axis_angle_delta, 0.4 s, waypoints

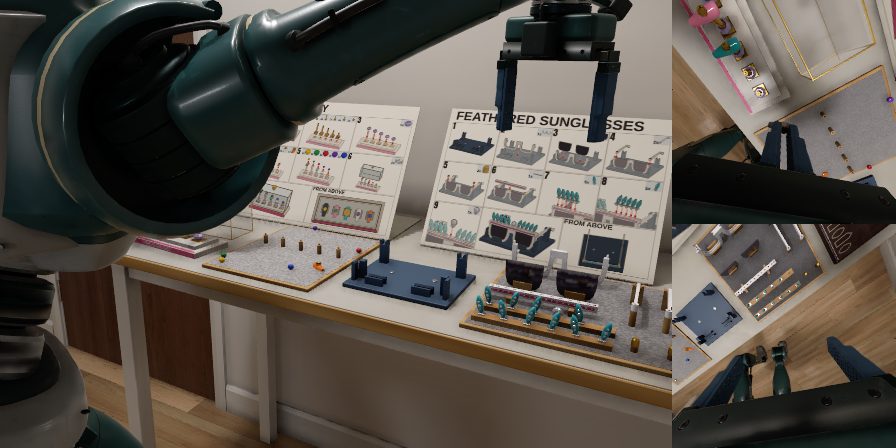R 489 -257 297, 0 0 -100, 0 -100 0, 110. L 364 340 113, 0 0 -100, 94 -35 0, 9. Base. Camera -120 -647 376, 58 76 -28, 79 -61 1

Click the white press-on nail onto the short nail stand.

right position: 0.0 0.0 0.0
left position: -3.7 5.8 -0.7; rotation: 0.00 0.02 1.00 29.8; gripper: 0.0
base: 0.0 0.0 0.0
